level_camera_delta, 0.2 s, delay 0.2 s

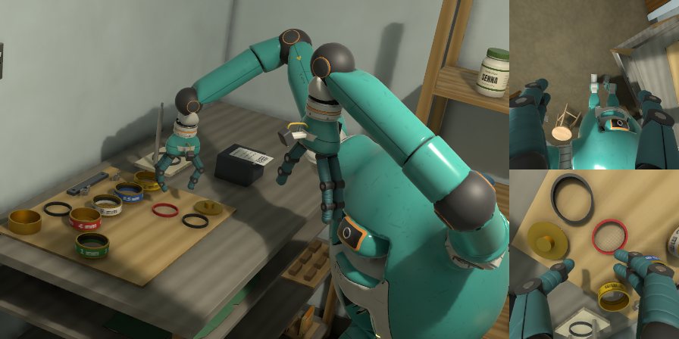R -67 898 1963, -1 100 2, -93 0 -36, 57, tips 0 -38 145, 12 37 146, -12 37 146. L 179 570 1276, 0 100 0, -54 0 84, 126, tips 0 75 145, 12 -74 147, -12 -74 147. Base. Camera 1774, 6 39 92, 99 -15 0

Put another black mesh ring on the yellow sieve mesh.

R549505441499500500501t500500500i500500500m500500500 L500500500 B500500500
